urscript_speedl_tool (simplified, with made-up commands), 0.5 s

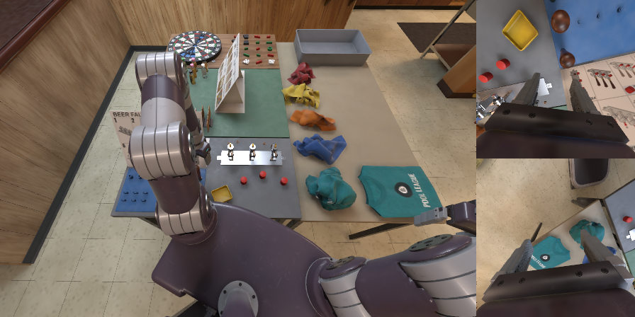R 553 557 97, 0 100 0, -91 0 42, 94. L -163 745 427, 1 100 1, -90 0 43, 60. Base. Head 25 60. Camera 917, 0 87 50, 100 0 0

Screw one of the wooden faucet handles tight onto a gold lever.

right: speedl(in_tool([0.000, 0.000, 0.000, 0.00, 0.00, 0.00]), a=5)
right: rq_move(0)
left: speedl(in_tool([0.055, 0.029, -0.005, -0.01, 0.00, -0.75]), a=5)
left: rq_move(93)
set_base([0.000, 0.000, 0.000])
set_head([0.00, 0.00])
